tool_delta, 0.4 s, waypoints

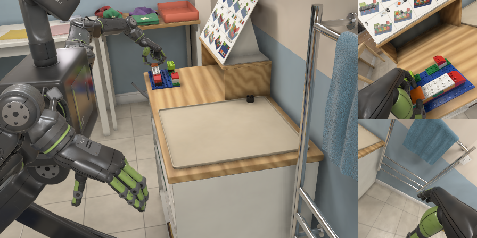R -153 435 536, 0 100 0, 100 0 0, 96, tips 15 -12 123, 21 106 124, 4 106 125, -13 107 122, -28 104 102. L -155 619 1721, -1 98 -17, -99 -4 -16, 16, tips 17 -25 107, 18 -67 108, 6 -45 63, -10 -42 56, -22 -42 51. Base. Camera 679, -3 47 88, 100 6 0

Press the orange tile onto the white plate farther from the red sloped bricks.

R500500500500500500500 L498500502500500500485t500496498i501505498m500501500r500501501l501501501
